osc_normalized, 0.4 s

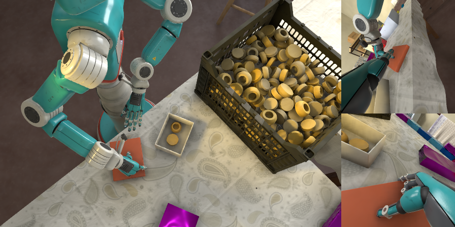R 145 -303 18, 12 37 -92, 81 -57 -12, 43, tips 11 -6 82, 11 65 83, 4 29 49, -7 26 44, -14 26 39. L 119 -147 42, -2 -17 -98, 16 97 -17, 20, tips 36 -68 49, 18 -95 64, 2 -101 67, -12 -96 64, -27 -82 55. Camera 265 -454 929, -3 33 -94, 100 8 0

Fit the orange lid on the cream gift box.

[-0.017, -0.039, 0.002, -0.003, -0.007, -0.320, 0.13, 0.004, 0.011, 0.005, 0.000, 0.000, 0.000, 0.000, 0.000, 0.000, 0.000, 0.000, 0.000, 0.000, 0.000, 0.000, 0.000, 0.000, 0.000, 0.000, 0.000, 0.000, 0.37, 0.000, 0.000, 0.000, 0.000, 0.000, 0.000, 0.000, 0.000, 0.000, 0.000, 0.000, 0.000, 0.000, 0.000, 0.000]
